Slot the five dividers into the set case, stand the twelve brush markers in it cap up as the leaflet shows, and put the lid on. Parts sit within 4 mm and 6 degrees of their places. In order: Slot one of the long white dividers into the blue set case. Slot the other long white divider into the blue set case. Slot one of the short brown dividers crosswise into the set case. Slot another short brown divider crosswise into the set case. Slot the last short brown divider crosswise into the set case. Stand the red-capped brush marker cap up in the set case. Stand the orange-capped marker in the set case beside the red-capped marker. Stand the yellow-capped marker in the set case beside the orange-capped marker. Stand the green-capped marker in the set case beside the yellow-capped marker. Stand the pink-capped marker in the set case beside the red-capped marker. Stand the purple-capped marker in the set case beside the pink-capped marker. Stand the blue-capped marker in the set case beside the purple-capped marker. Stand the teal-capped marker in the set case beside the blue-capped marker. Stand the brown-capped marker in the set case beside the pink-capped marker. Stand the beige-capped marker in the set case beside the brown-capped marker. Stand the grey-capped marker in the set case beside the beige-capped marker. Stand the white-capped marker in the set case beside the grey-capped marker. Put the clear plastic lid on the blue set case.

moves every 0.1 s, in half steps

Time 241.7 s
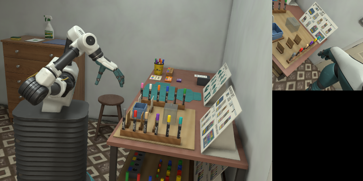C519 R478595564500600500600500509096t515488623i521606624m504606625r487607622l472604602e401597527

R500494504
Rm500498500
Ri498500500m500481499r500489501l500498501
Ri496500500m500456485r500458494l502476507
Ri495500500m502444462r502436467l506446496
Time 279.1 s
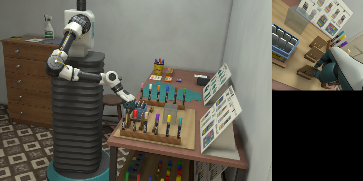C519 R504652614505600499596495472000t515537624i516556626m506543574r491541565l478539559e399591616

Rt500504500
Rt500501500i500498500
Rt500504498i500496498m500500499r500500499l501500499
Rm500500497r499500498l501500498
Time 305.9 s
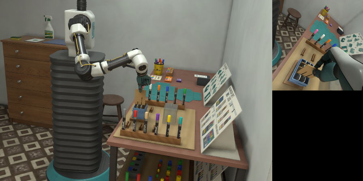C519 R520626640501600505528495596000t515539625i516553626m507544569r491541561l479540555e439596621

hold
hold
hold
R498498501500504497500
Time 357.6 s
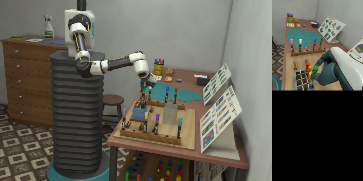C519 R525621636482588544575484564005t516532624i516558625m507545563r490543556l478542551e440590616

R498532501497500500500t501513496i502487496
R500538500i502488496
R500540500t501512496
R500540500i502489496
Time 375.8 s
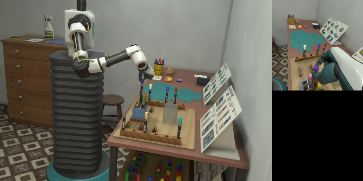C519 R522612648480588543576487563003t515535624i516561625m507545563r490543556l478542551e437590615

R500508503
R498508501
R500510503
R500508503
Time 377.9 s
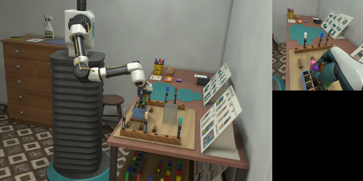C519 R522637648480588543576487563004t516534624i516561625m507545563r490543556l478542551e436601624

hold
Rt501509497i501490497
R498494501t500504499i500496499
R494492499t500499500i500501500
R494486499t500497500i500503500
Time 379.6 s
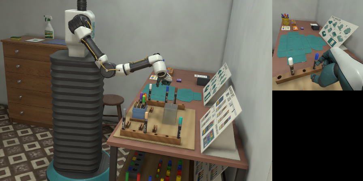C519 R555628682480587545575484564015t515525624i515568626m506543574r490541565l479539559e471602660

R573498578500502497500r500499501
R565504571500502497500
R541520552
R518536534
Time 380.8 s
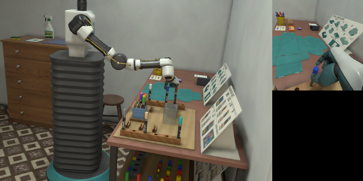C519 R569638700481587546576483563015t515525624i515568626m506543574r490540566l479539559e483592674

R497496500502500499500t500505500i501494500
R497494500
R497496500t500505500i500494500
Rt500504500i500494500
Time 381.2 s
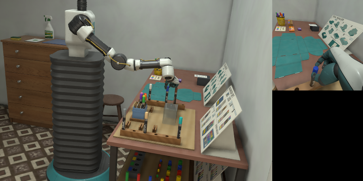C519 R569638699482587546576482563009t515529624i516564626m506543574r490540566l479539559e483592673

Rt500504500i500494500
Rt500504500i501494500
Rt500504499i501495499
R498494501t501510497i502490496m500500498r500500498l500500498
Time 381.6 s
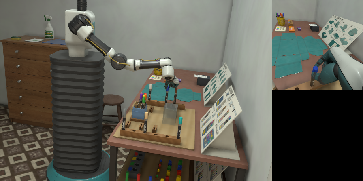C519 R569638699482587546576482563005t515531625i516560626m506543574r490540566l479539559e483592673

R498480501t501517494i502484493m501500497r500500497
R497462502t501518494i502484493l501500497
R494442502t501518494i503483494m500500497r500500497
R490434497m500500497r500500497l501501498
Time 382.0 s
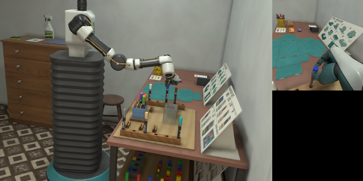C519 R569631699482587546576482563003t515533624i516559625m507544571r490540563l479539557e482593673

R474440485m500500497l500500498
R449454471m500500497r500500497l500500498
R426464458498498501500
R413468447t503518494m500500497r500501497l500501498
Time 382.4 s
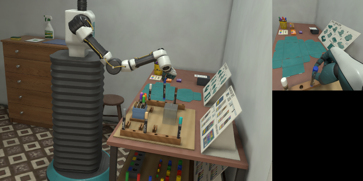C519 R560621693482587546576483563003t514533624i517559626m506544568r490540560l479540554e475600668

R410472442498500501500
R410474442500500503500t504518494m500500497r500501498l500501498
R411472444
R411472444500498503500m500501498r500501498l500501498
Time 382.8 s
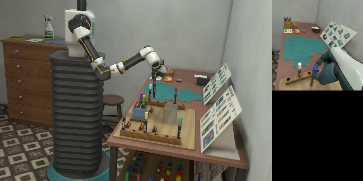C519 R541616681482588545576484563003t515533624i517559626m506544564r490541558l478541552e460608652

R408472443
R410472442500500503500
R420476435500500503500t504518494m500501499r500502499
R432480421
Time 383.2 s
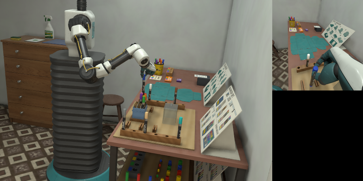C519 R523611668481588543576485563004t515533624i517559626m506545563r490542556l478542551e441602627

R452488411
R470494403
R491498414
R507500432
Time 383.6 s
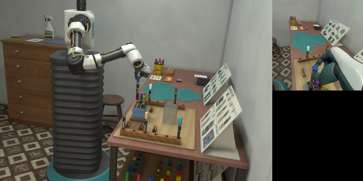C519 R516610648481588544576485563004t516533624i517559626m506545563r490543556l478542551e430583608

R522504459
R530506480
R522504493
hold
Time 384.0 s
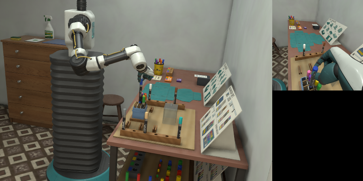C519 R520611642480588544576485563004t516533624i517559626m506545563r490543556l478542551e435586611

hold
hold
hold
R500496503498500501500
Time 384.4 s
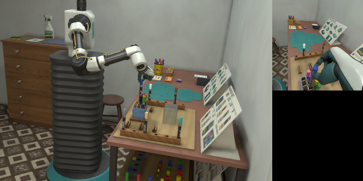C519 R521611642480588544576485564004t516533624i517559626m506545563r490543556l478542551e435586611

R501498504497500502500
R502500506494500502500
R502500506
R501502504498500501500
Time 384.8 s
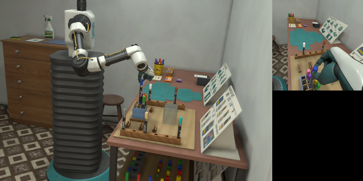C519 R521612642479589541576488564004t516533624i517559626m506545563r490543556l478542551e436587612

R500506503
R498508501t504518494
R498508501
R500508503
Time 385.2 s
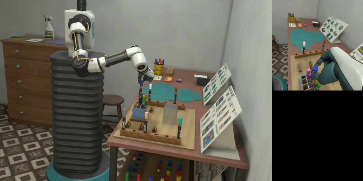C519 R521614642479588541576488564004t517533624i517559626m506545563r490543556l478542551e436588613

R498504504
R498500504
hold
hold
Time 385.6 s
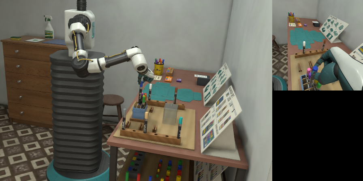C519 R521615642479589541576488564004t517533624i517559626m506545563r490543556l478542551e436589613

R500512503
R500526503t503516495i501485495
R498540501t503515495i501486495
R500546500t503514495i501487495
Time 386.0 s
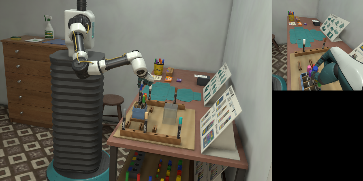C519 R521622642479588542576488564005t518532625i516559626m506545563r490543556l478542551e436591615

R500548503t502514496i501488496
R500548503t501513496
R500546503i501489496
R498542501
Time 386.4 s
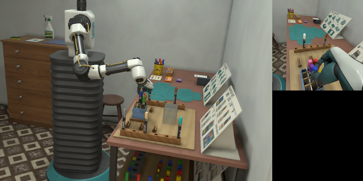C519 R521632642479588542576488564005t518532625i516558626m507545563r490543556l478542551e437596620

R498534501
R500526503
R498512501
hold
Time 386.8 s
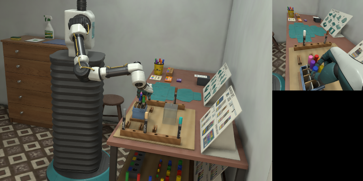C519 R521637642479588542576488564005t518532625i516559625m507545563r490543556l478542551e437599622

hold
R500496503
Rt500513496
Rt500506498i501495498
R498496501t501500500i500499500
R497492500t501498500i500502500
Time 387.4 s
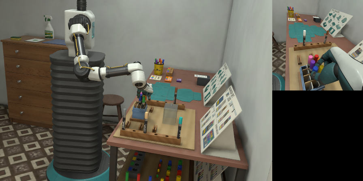C519 R521637642479588541576488564006t517531625i516559625m507545563r490543556l478542551e437598622

R494488499t500496500i499504500
R494480499t499493500i499509500m500500502r500499502l500499501
R497468500t498494500m500498507r500496504l501497503
R504462492500506500500t498498500i500505500m500499505r500499505l501498505
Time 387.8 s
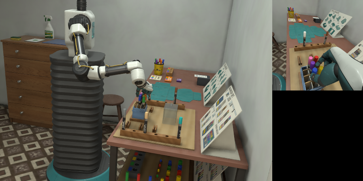C519 R521633642479589541576489564016t517525625i515567626m507545565r490542557l478540552e436597620

R512464483502514499500m500499507r500499503
R519474471500522497500m500501504r500500506l500500503
R524486462499530498500l500501503
R528494454500536500500m500500502r500499505l500500503
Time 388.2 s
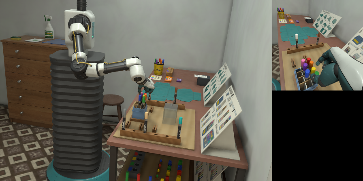C519 R525628636486589544585488552016t516526625i515568626m507544571r490540564l479539557e434592616

R530498450500538497500
R530498453500538497500m500500502
R530496453499538498500m500500502l500500501
R531496455499538498500
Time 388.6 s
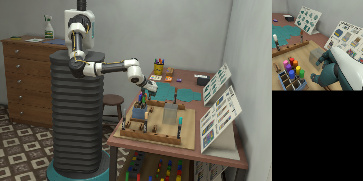C519 R532628625499589547595487527016t516526625i515568626m507544573r491540566l478539559e432590613

R531496455499538498500
R530496453500540497500
R531496452500540497500
R530498453499538498500
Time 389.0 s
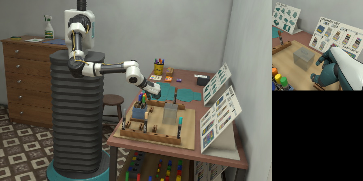C519 R538628616512588545599486502015t516526625i515568626m507544574r490540566l478539559e431590613

R531498455499538498500
R532498456499538498500
R532496456499538498500
R532496456499538498500
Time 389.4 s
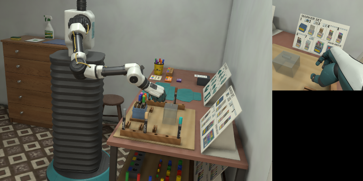C519 R546628604526588540595485472015t516526625i515568626m507544574r490540566l478539559e434593616

R531496455499538498500
R532496456499538498500
R532496456499538498500
R532496456499538498500
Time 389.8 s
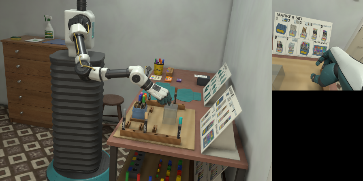C519 R553628595535588532585484451015t516526625i515568626m507544574r490540566l478539559e440597622

R532496456499540498500
R532498456499540498500
R532498456499538498500
R532496456499538498500
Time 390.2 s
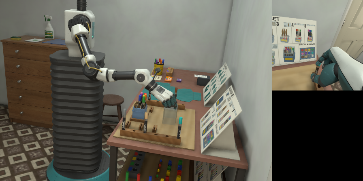C519 R560628585544587521568483429015t516526625i515568626m507544574r490540566l478539559e451598628

R532496456499538498500
R530498460499536498500
R527502465499532498500
R522514476500524500500
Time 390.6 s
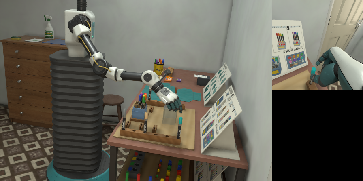C519 R567628574549587510547483414015t516526625i515568626m507544574r490540566l478539559e464594634

R520530487500516500500
R515538496
R510536503
R504522505
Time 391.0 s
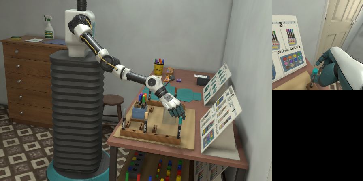C519 R572636571549587505539483410015t516526625i515568626m507544574r490540566l478539559e473588639

R499508506
hold
hold
hold
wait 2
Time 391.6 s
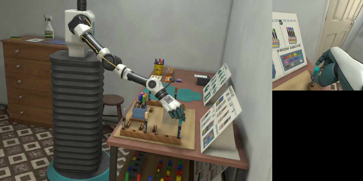C519 R572638571549587505539483410015t516526625i515568626m507544574r490540566l478539559e475587639

R494492505
hold
hold
hold
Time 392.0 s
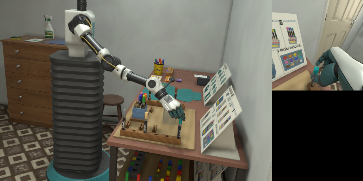C519 R572638572549587505539483410015t516526625i515568626m507544574r490540566l478539559e474588639

R494498502498502501500t499506500i500495500
R493498500
Ri500495500
Rt500505500i500494500
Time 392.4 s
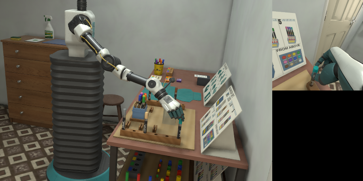C519 R571638571549587504538483409008t515531625i515564626m507544574r490540566l478539559e474588639

Rt500505500i500494500
Rt500505500i500494500
Rt501506498i501494498r500500499
R497492502t501512495i502488495m500500497r500500497l501500498
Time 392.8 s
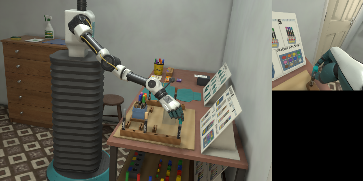C519 R571638571549587504538483409005t515533625i515561627m507544574r490540566l478539559e474588639

R497478502t502518493i503483493
R498458504m500500497r500500497l501500497
R496440505m500500497r500500497
R492432506500496500500m500500497l500500498
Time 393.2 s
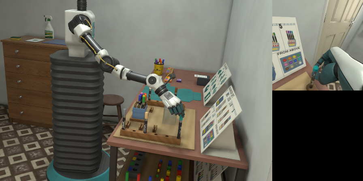C519 R571631571549587504538483409003t515534624i516560625m507544571r491540562l479540556e471590638

R485444514500490500500m500500497r500500497l500500498
R477464519500482500500
R469478528500472500500m500500497r500500497l500501498
R462482536500464500500
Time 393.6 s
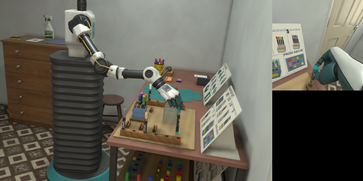C519 R567623575548587510549482415004t515534624i516560625m507544568r491540560l479540554e462594633

R460486540501460502500m500500497r499501498l500501498
R458486541501460502500
R460484540500460500500m500500497r499501499l500501498
R458484541501460502500
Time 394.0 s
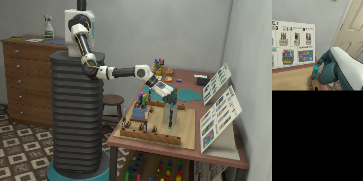C519 R559621583543588522571483432004t515534624i516560625m507544565r490540558l478541552e448595624

R458484541501460502500m500501498r500501499
R460486540501460502500
R460486540501460502500
R460484540501460502500r500502499
